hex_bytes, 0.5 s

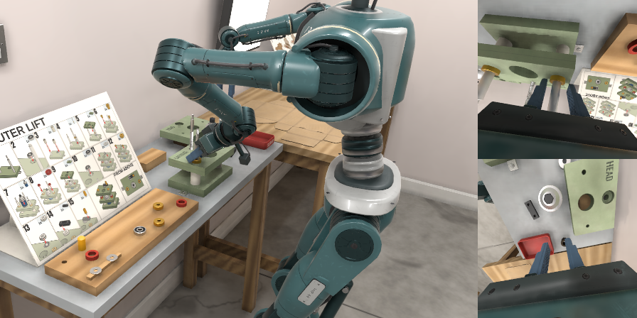R -8 544 1639, 0 100 1, -90 0 44, 30. L -75 597 1276, -58 70 43, -60 0 -80, 39. Base. Camera 687, 3 43 90, 100 -7 0

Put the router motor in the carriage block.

8EB8008347FD8026E8B9984081F69F800800800A5C800800800
